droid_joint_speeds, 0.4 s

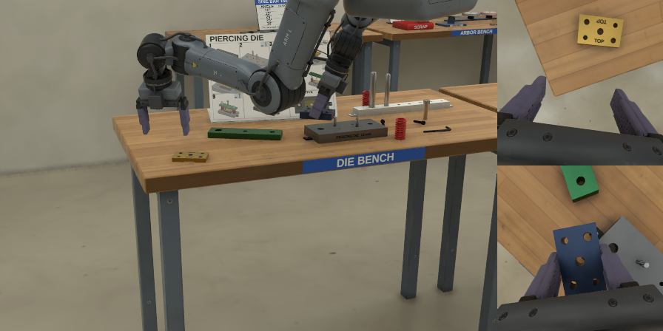R joints 60 66 -99 119 -38 -34 -77, 398 -263 97, 35 14 -93, 36 -93 -1, 56. L joints 22 -8 -2 82 41 -99 83, 558 178 116, 11 -22 -97, -88 -48 1, 94. Torso joints 610. Base. Camera -628 1274 566, 61 -73 -32, -77 -64 -1

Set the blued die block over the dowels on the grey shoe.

[0.07, 0.41, 0.01, -0.06, 0.04, 0.63, -0.96, 0.51, 0.00, 0.00, 0.00, 0.00, 0.00, 0.00, 0.00, 0.00, 0.000, 0.000, 0.000, 0.000]
